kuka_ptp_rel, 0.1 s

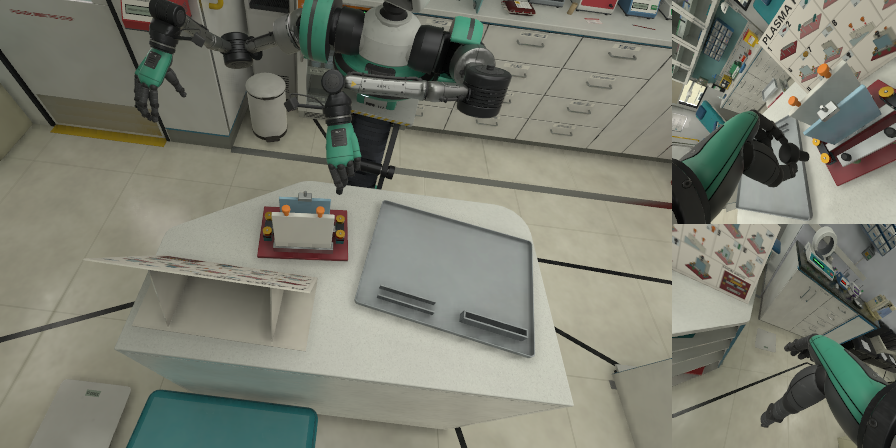R joints 4 59 41 110 60 -98 7, 399 -521 222, -1 0 -100, 98 -20 -1, 96, tips 15 -12 123, 21 106 124, 4 106 125, -13 107 122, -28 104 102. L joints 112 12 -96 94 70 -102 90, 489 -9 214, -4 22 -98, -96 -29 -2, 18, tips 15 -23 124, 16 -68 126, 7 -45 63, -10 -41 57, -22 -41 52. Torso joints 288. Base. Camera 1055 84 868, -55 -9 -83, -27 96 8

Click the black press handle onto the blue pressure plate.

R: PTP_REL {A1 -0.06, A2 -0.08, A3 0.12, A4 0.10, A5 -0.02, A6 -0.06, A7 -0.02}
L: PTP_REL {A1 0.65, A2 -3.09, A3 0.87, A4 -5.30, A5 -0.33, A6 0.81, A7 -3.33}
L: GRIP(3.4)
